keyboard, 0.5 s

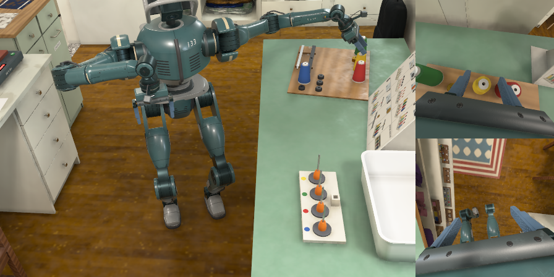R -254 958 1312, 0 100 0, -97 0 -23, 110. L 640 1039 1865, 62 77 -18, -29 1 -96, 62. Base. Camera 1168, -4 63 77, 100 7 0

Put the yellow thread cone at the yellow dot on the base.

L> a4 f42 s1 q1
